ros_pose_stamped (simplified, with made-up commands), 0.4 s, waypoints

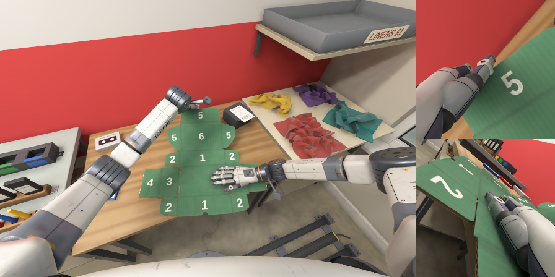R 421 -120 685, 2 45 -89, 3 89 45, 29, tips 55 104 74, 27 144 96, 4 154 101, -18 145 97, -40 123 85. L 695 60 854, 1 0 -100, -100 0 -1, 0, tips 65 -95 80, 23 -81 105, 5 -84 111, -13 -78 106, -32 -69 91. Base. Camera 126 -4 1380, 65 -3 -76, -5 -100 0
right_pose: {position: {x: 0.4208, y: -0.1203, z: 0.6850}, orientation: {x: 0.015, y: 0.973, z: 0.230, w: 0.004}}
right_gripper: {position: 0.0295}
right_thumb: {thumb_x: 0.0549, thumb_y: 0.1042, thumb_z: 0.0745}
right_index: {index_x: 0.0267, index_y: 0.1437, index_z: 0.0964}
right_middle: {middle_x: 0.0041, middle_y: 0.1537, middle_z: 0.1012}
right_ring: {ring_x: -0.0178, ring_y: 0.1453, ring_z: 0.0973}
right_little: {little_x: -0.0396, little_y: 0.1230, little_z: 0.0850}
left_pose: {position: {x: 0.6953, y: 0.0601, z: 0.8537}, orientation: {x: -0.708, y: 0.706, z: -0.003, w: 0.001}}
left_gripper: {position: 0.0000}
left_thumb: {thumb_x: 0.0647, thumb_y: -0.0955, thumb_z: 0.0798}
left_index: {index_x: 0.0230, index_y: -0.0807, index_z: 0.1047}
left_middle: {middle_x: 0.0048, middle_y: -0.0845, middle_z: 0.1110}
left_ring: {ring_x: -0.0132, ring_y: -0.0785, ring_z: 0.1059}
left_little: {little_x: -0.0319, little_y: -0.0690, little_z: 0.0914}
base: {forward: 0.0000, left: 0.0000, turn_left: 0.000}

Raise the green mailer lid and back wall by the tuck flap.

right_pose: {position: {x: 0.4208, y: -0.1229, z: 0.6782}, orientation: {x: 0.017, y: 0.976, z: 0.216, w: 0.005}}
right_gripper: {position: 0.0262}
right_thumb: {thumb_x: 0.0569, thumb_y: 0.1032, thumb_z: 0.0755}
right_index: {index_x: 0.0261, index_y: 0.1397, index_z: 0.1011}
right_middle: {middle_x: 0.0033, middle_y: 0.1487, middle_z: 0.1073}
right_ring: {ring_x: -0.0177, ring_y: 0.1423, ring_z: 0.1001}
right_little: {little_x: -0.0395, little_y: 0.1229, little_z: 0.0852}
left_pose: {position: {x: 0.6353, y: 0.0590, z: 0.9309}, orientation: {x: -0.708, y: 0.706, z: 0.000, w: -0.001}}
left_thumb: {thumb_x: 0.0648, thumb_y: -0.0956, thumb_z: 0.0797}
left_index: {index_x: 0.0230, index_y: -0.0803, index_z: 0.1050}
left_middle: {middle_x: 0.0048, middle_y: -0.0845, middle_z: 0.1109}
left_ring: {ring_x: -0.0131, ring_y: -0.0788, ring_z: 0.1053}
left_little: {little_x: -0.0319, little_y: -0.0689, little_z: 0.0914}
base: {forward: 0.0001, left: -0.0002, turn_left: 0.000}
